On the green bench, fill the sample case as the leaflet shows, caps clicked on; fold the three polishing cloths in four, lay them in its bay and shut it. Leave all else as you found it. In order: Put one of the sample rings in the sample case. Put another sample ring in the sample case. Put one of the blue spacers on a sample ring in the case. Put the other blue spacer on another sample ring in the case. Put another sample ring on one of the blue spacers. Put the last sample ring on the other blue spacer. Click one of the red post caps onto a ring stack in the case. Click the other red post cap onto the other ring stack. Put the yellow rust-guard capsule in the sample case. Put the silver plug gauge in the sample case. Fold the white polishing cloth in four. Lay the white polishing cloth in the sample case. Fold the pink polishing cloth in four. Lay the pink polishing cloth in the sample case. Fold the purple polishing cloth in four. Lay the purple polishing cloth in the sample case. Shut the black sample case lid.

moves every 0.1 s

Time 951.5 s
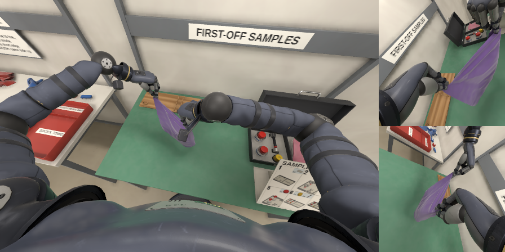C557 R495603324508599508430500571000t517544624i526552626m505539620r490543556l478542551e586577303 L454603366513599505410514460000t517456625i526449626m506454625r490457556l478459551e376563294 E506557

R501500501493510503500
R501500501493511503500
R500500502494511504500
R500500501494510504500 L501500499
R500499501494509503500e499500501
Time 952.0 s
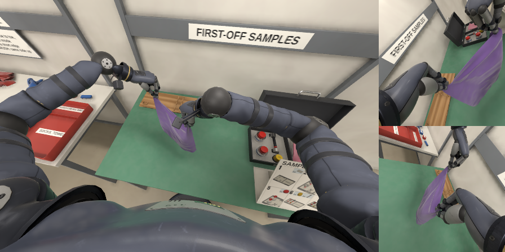C557 R495603325502600494445506583000t517544624i526552626m505539620r490543556l478542551e585580302 L455603366513599505410514460000t517456625i526449626m506454625r490457556l478459551e376563294 E506557

R501499501495508502500
R501500501496506502500
R500500500497504502500
hold
hold
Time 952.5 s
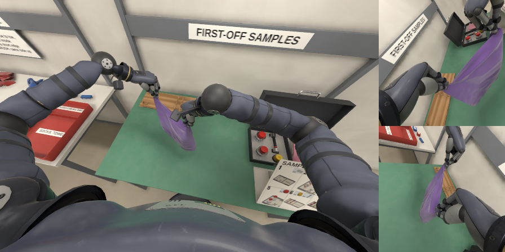C557 R495603325498599489451509587000t517544624i526552626m505539620r490543556l478542551e584580302 L455603366513599505410514460000t517456625i526449626m506454625r490457556l478459551e376563294 E506557

hold
hold
hold
hold
hold
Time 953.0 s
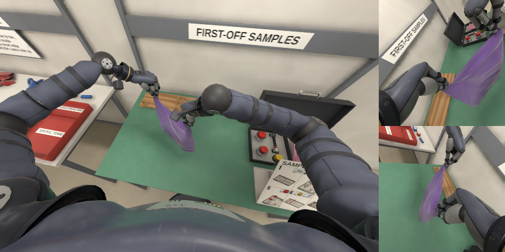C557 R495603325498599489451509587000t517544624i526552626m505539620r490543556l478542551e584580302 L455603366513599505410514460000t517456625i526449626m506454625r490457556l478459551e376563294 E506557

hold
hold
hold
hold
hold
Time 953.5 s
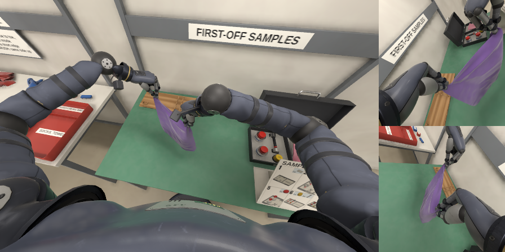C557 R495603325498599489451509587000t517544624i526552626m505539620r490543556l478542551e584580302 L455603366513599505410514460000t517456625i526449626m506454625r490457556l478459551e376563294 E506557

hold
hold
hold
hold
hold
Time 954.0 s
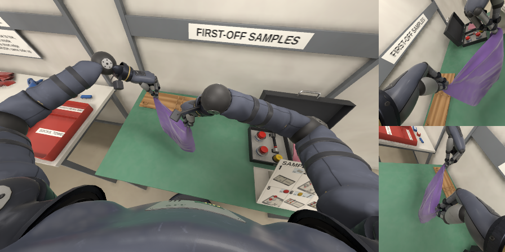C557 R495603325498599489451509587000t517544624i526552626m505539620r490543556l478542551e584580302 L455603366513599505410514460000t517456625i526449626m506454625r490457556l478459551e376563294 E506557

hold
hold
hold
hold
hold
hold
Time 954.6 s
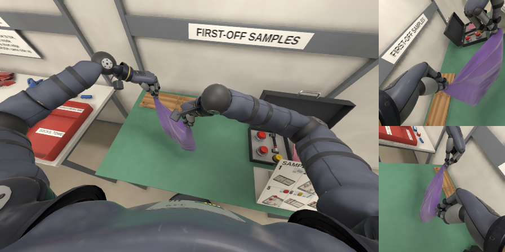C557 R495603325498599489451509587000t517544624i526552626m505539620r490543556l478542551e584580302 L455603366513599505410514460000t517456625i526449626m506454625r490457556l478459551e376563294 E506557

hold
hold
hold
hold
hold
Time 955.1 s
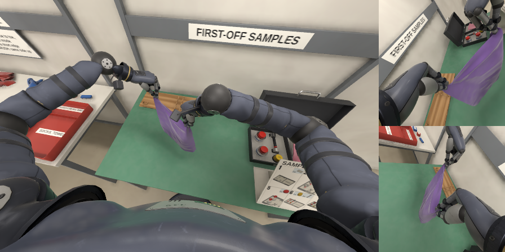C557 R495603325498599489451509587000t517544624i526552626m505539620r490543556l478542551e584580302 L455603366513599505410514460000t517456625i526449626m506454625r490457556l478459551e376563294 E506557

hold
R501504500 L501503501501500500500
R503509501501500500500 L501508502
R504513501502500501500 L502513503501499501500
R505515502502500502500 L503516504502499501500e503502503
R507518503502500501500 L505518505502500501500
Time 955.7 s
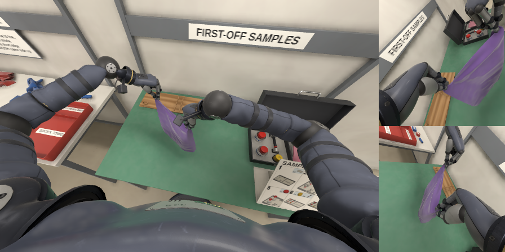C557 R496608326497600491451507587000t517544624i526552626m505539620r490543556l478542551e587582299 L456608367512599507410514459000t516456625i526448626m506454625r490457556l478459551e377565295 E506557

R508520504503500501500 L506518506502500501500
R508520506503501501500 L507519507502500501500
R509519506502501501500 L507519509
R510518508501500501500 L508518510
R511517509 L509517510501500500500
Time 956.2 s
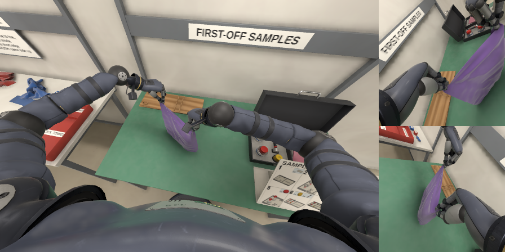C557 R500619329495600495451502587000t517544624i526552626m505539620r490543556l478542551e593587293 L459618371511599509409514460000t516456625i526448626m506454625r490457556l478459551e382569298 E506557

R512515510 L511515511
R512514511 L512514511501500500500
R513514512 L511514512
R513513512 L511514512501500499500
R513513512 L513513512
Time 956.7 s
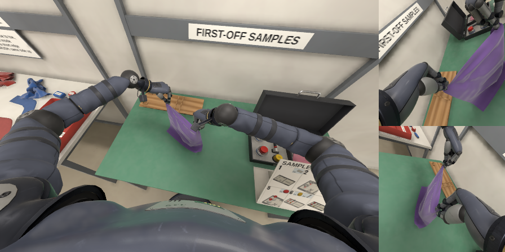C557 R507626335495600495451502587000t517544624i526552626m505539620r490543556l478542551e597588289 L465627377512599510409515460000t516456625i526448626m506454625r490457556l478459551e389574303 E506557

R513513512 L513512512
R513513512 L513513512502499500500
R513513512 L512513512
R513513512 L512514511501500500500
R512514511501500499500e505498497 L512514511501500499500
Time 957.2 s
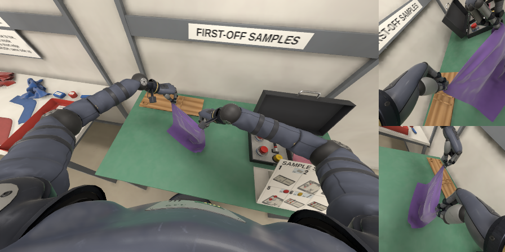C557 R514634342495600495451502587000t517544624i526552626m505539620r490543556l478542551e600588286 L472634384512599511410516460000t516456625i526448626m506454625r490457556l478459551e398579308 E506557

R512514511 L511514511
R512514512501500499500 L511514511
R512515511501500499500 L512514512501500499500
R513515511501500499500 L512514512
R513514511501500499500 L512514511
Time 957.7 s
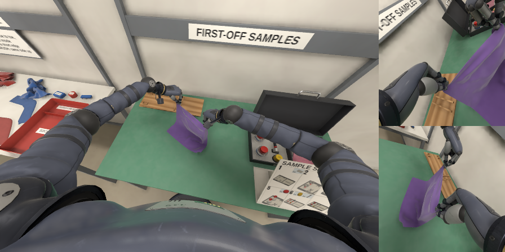C557 R519641348497600496451502587000t517544624i526552626m505539620r490543556l478542551e601588285 L478641390514598512410518460000t516456625i526448626m506454625r490457556l478459551e409583311 E506557

R512514511501500499500 L512514511501500500500
R512514511502500499500 L511514512
R511514511502500499500 L511514511502500499500
R510513510 L510512510
R508510508501501499500 L508511508
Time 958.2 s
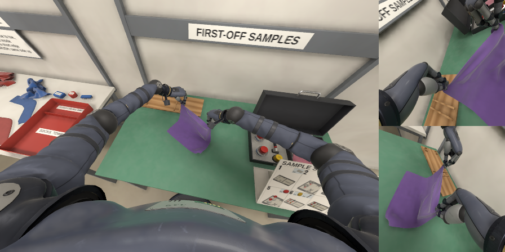C557 R526650354499600499451501587000t517544624i526552626m505539620r490543556l478542551e601589284 L485649396515598514410520461000t516457625i526448626m506454625r490457556l478459551e422586314 E506557

R506507506 L506507507
R505505504500500499500 L504506504
R503503501 L502503502
hold
hold
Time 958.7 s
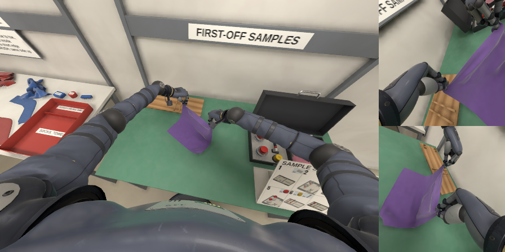C557 R528652356500600499451501587000t517544624i526552626m505539620r490543556l478542551e601589284 L487652398515598514410520461000t516457625i526448626m506454625r490457556l478459551e428587315 E506557

R500500500 L500499500
hold
hold
hold
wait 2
R498501497501500499500 L496501497501500500500
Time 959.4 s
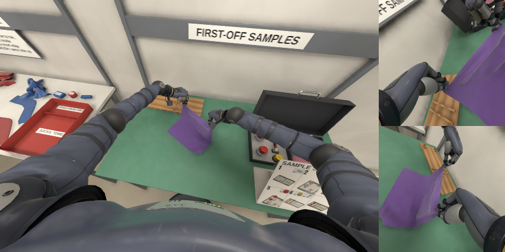C557 R528652356500600500451501587000t517544624i526552626m505539620r490543556l478542551e601589284 L487652398515598514410520461000t516457625i526448626m506454625r490457556l478459551e428587315 E506557

R495502494503499498500 L493503493502500499500
R491504490504499497500 L490506489502500498500e479506491
R489506488504499496500 L488506487502500498500
R488508486505499495500 L486508485503500498500
R488509485506498494500 L485509484504500497500
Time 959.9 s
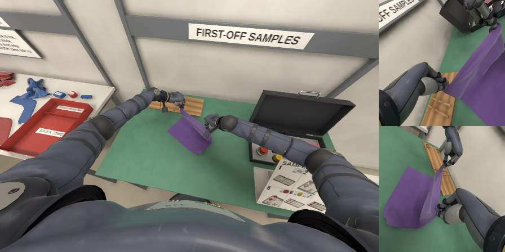C557 R523655351507599508449497586000t517544624i526552626m505539620r490543556l478542551e599593282 L481655392518596519411524462000t516457625i526448626m506454625r490457556l478459551e417590310 E506557

R487509485506498494500 L484510483504500497500
R488510486505498494500e492510497 L485510483504499497500
R487511485505498494500e491510497 L485511483504499496500
R487511485506498494500 L485512484503500496500
R488512484505498494500 L485512484504500496500
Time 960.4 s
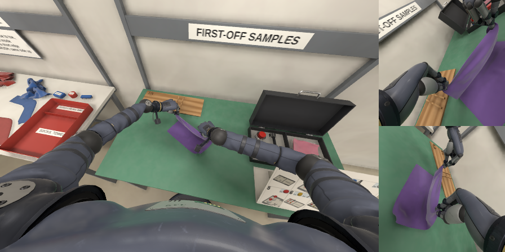C557 R517661343518597519446494584000t517544624i526552626m505539620r490543556l478542551e594600280 L474661383524594526413533463000t516457625i526448626m506454625r490457556l478459551e406597299 E506557

R488512485505497494500 L486512484504499496500
R488513485505497494500 L486513484504499496500
R489514486505497494500 L487514485504500496500
R490516487505498494500 L488516485504499496500
R490518488505498494500 L488518487504499496500
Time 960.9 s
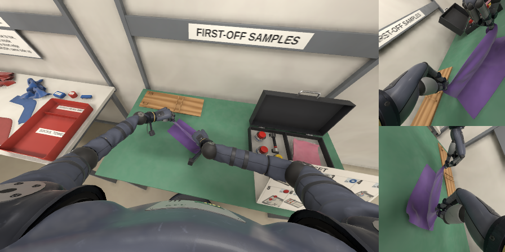C557 R511669336527592528441493580000t517544624i526552626m505539620r490543556l478542551e588607276 L467669375531589533417542464000t516457626i526448626m506454625r490457556l478459551e402605287 E506557

R490519488505498494500 L490519488504499496500
R491520489505497494500e486510496 L491520489503499496500
R492521490505498494500e486509496 L491520489503499496500
R493521490505498494500 L491520490504499496500
R493518492504498494500 L493519492503499497500i493518492
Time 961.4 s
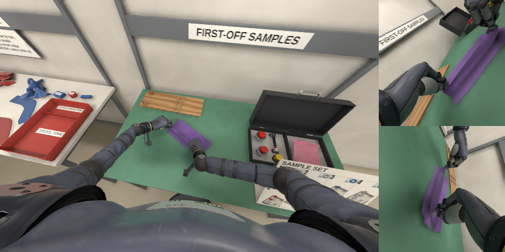C557 R507679331536585538437492577000t517544624i526552626m505539620r490543556l478542551e580612273 L462679369537584539421551466000t516457626i526448626m506454625r490457556l478459551e407613278 E506557

R495516494503499495500 L495517494503499497500
R497512496503499497500 L496512497
R498509497502499498500 L497509497501500499500
R499505498 L499504499501500499500
hold
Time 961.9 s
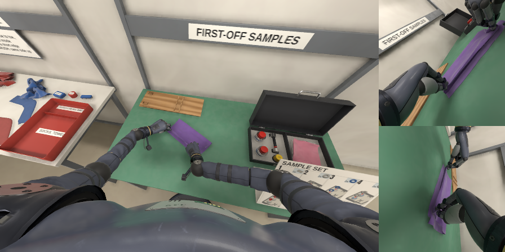C557 R505684330539582542435492576000t517544623i526552626m505539620r490543556l478542551e575615271 L461684368539582542423554467000t517457626i525448626m506454625r490457556l478459551e412615277 E506557

hold
hold
hold
hold
hold
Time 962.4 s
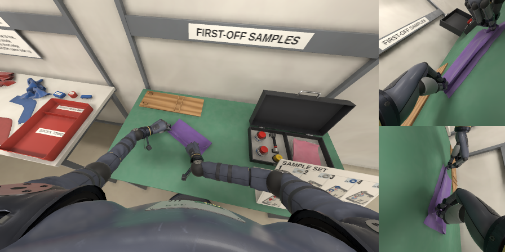C557 R505684330539582542435492576000t517544623i526552626m505539620r490543556l478542551e575615271 L461684368539582542423554467000t517456625i525448626m506454625r490457556l478459551e412615277 E506557

hold
hold
hold
hold
hold
R500500500500500499500
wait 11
R500500499500499500500 L499501499
R499500498501497499500
R498500497501496498500 L498501498501500499500
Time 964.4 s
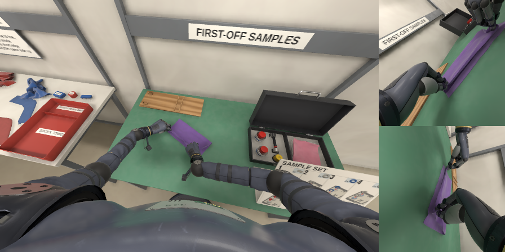C557 R505684330539582543434492574000t517544623i526552626m505539620r490543556l478542551e575615271 L460684368539582542423554467000t517456625i525448626m506454625r490457556l478459551e412615277 E506557

R498501496500495498500 L498501498
R497501495500493498500 L498502497501500499500
R497501494501493498500 L497502497501500499500
R497501494501493497500 L497502497501500499500
R497501495501493497500 L497502498501500499500
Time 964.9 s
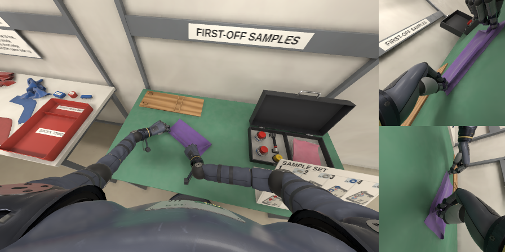C557 R503684327537579548425495566000t517544623i526552626m505539620r490543556l478542551e576614271 L459685366541580544424556468000t517456625i525448626m506454625r490457556l478459551e413616276 E506557

R496501495501492497500 L497502498502500499500
R496501495500493498500e503496505 L497502498502500499500
R497501496500494498500 L498502497501500499500
R498501497501495498500 L498501498
R499501496500496498500 L498501499501500499500
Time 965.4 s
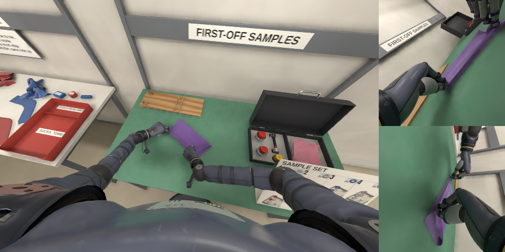C557 R501685325534577554417497556000t517544623i526552626m505539620r490543556l478542551e577613273 L458686365542578545425558469000t517456625i525448626m506454625r490457556l478459551e414617275 E506557

R499500497500497499500 L499501499
L500500499
hold
hold
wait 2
L500499500t501472487i495516493m499509493l500500501
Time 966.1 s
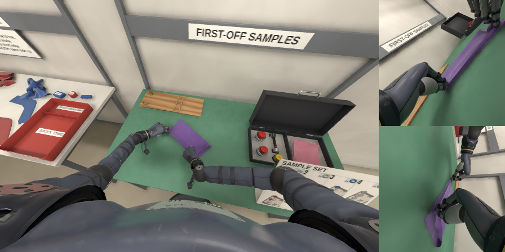C557 R501685325533577555416498554000t517544623i526552626m505539620r490543556l478542551e578613273 L458686365543578546425559470000t517456625i525448626m506454625r490457556l478459551e414617275 E506557

L500498501t499491495i498503498m500496498r500502503
L500498501t497515500i500488500m501483501r500501505l501502505
L501498500t497517499i497486499m501477502r500502506l501502508
L501498500t497523499i497482499m501478502
L501498500i498488499m500486500r500500502e495498500
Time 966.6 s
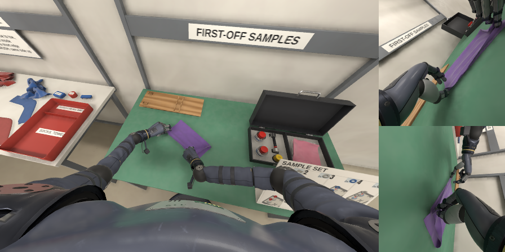C557 R501685325533577555416498554000t517544623i526552626m505539620r490543556l478542551e578613273 L458685365543578546425559470027t515474624i524432625m507432625r490459562l479461559e414617275 E506557

L500498500t499507500i499494500m500494500r500500502
R500500500 L500498500m500499500r500500502
Lr500500502
Lr500500502
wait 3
Rt501521490i494485494m500499500r500500501l500500501 L499500499
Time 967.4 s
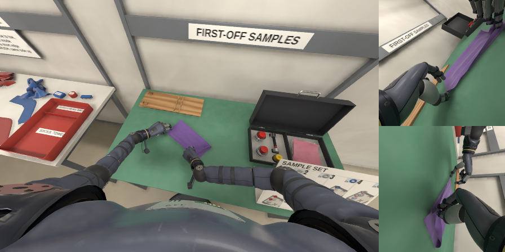C557 R501685325533577555416498554000t517544623i526552626m505539620r490543556l478542551e578613273 L458685365543578546425559470034t515478624i523429625m507429625r490459566l479461559e412616275 E506557

R501499500t499504497i497498499m501513504r500499504l500500503 L498499499
R502498499t498482501i499514500m501525506r500498509l501498506 L497499498
R503498499t498475501i500520500m501529505r500499506l501497507
Rt497471502i499519498m501529505l501498505 L498500498
R502499500t498484500m500518500r500500502l500499503 L497499498
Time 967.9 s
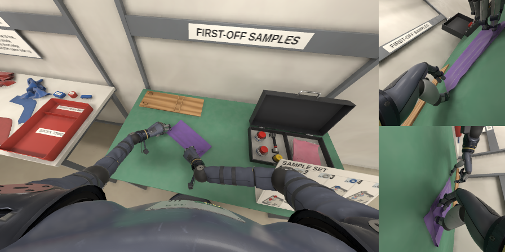C557 R502684324533577555416498554029t515524624i525569626m506566625r490541563l479539558e579613273 L457684364543578546425559470034t515478624i523429625m507429625r490459566l479461559e411616274 E506557

R502498500t500496500i499504499m500508500r500500502 L497499498
R502498500t500502500m500503501 L497499499
R502498500m500499501r500499501 L498500499
Ri500499500r500499501 L498500498
R502499499 L498500498
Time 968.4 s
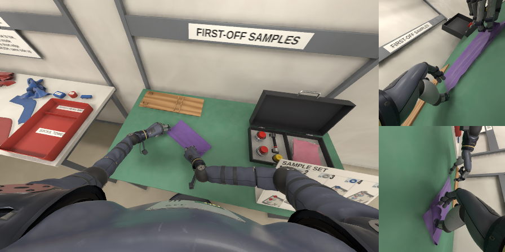C557 R503683324533577555416498554038t515520624i524573625m506573626r490540565l478539559e580612273 L456684363543578546425559470034t515478624i523429625m507429625r490459566l479461559e410616273 E506557

R502499499 L497499499
hold
hold
hold
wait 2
R503496498499500501500t500499500i500501500m500501500 L500497499500502501500t500503500i500497500m500497500
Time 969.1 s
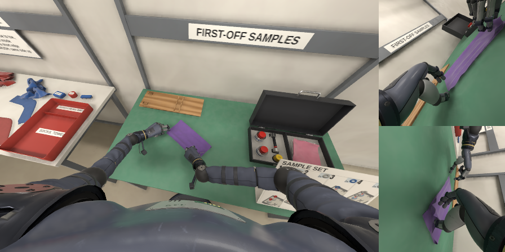C557 R503683324533577555416498554037t515521624i524573625m506573626r490540566l478539559e581612273 L455684363543578546425559470034t515478624i523429625m507429625r490459566l479461559e410616272 E506557

R506493497498500502500 L500493498499504503500
R509490496497501502500 L501490498499507504500
R511488495496502503500 L502488497499509505500
R509488497495502504500 L502487497499511506500
R505490500495503504500 L502487497499512506500
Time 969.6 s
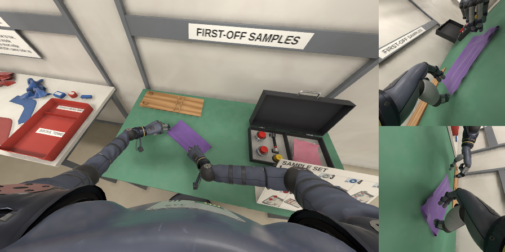C557 R508678322530582549417497556039t515520624i524574625m506574626r490540566l478539559e588609272 L455679361542582539417552480040t515481624i523426625m507426625r490459566l479461559e403612274 E506557

R502491504494503504500 L503490496499512506500
R501492507494503505500e506491508 L504493496498512507500
R501492510494503505500 L505495496498512507500
R501493512494502505500 L507495496499512507500
R502493515494502505500 L508496496499511507500
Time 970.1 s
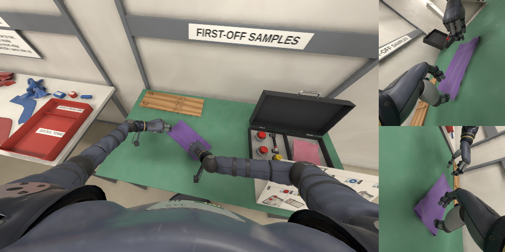C557 R508674326525589538420496561039t515520624i524574625m506574626r490540566l478539559e590605276 L458676359539588528409541499040t515481624i523426625m507426625r490459566l479461559e400607281 E506557

R502493516494503505500 L509495495498511507500
R502494518495503505500 L511496494498512507500
R502495519495503505500 L512497494499512506500
R502496520494503505500 L513497495499512506500
R501496519494502505500 L513497495498512507500e505491517
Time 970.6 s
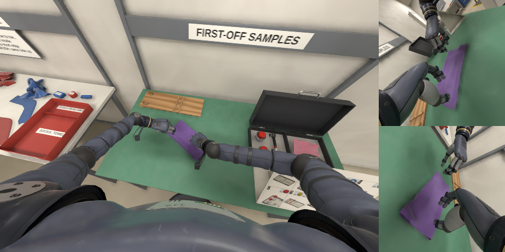C557 R509671335519594527424496565039t515520624i524574625m506574626r490540566l478539559e591601281 L463674355532593518406529518040t515481624i523426625m507426625r490459566l479461559e402604288 E506557

R501497519494502505500 L514497494498512507500
R501498519494503505500 L514497494499512507500
R500499519494503505500 L515498493499512507500
R499500519495502504500e494490514 L515498493498512507500
R496502520495502504500 L514499493498511507500
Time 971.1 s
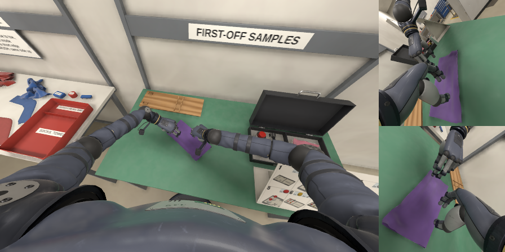C557 R509671344512598517427497569039t515520624i524574625m506574626r490540566l478539559e589596288 L470673352524597510409518537040t515481624i523426625m507426625r490459566l479461559e407600296 E506557

R495505521495503504500 L514499493498511507500
R493507521495502504500 L514501492499512507500
R492509520496502504500 L516502492499512506500
R492510519496502504500 L517505492498512506500
R492512516495502504500 L518508491498512507500
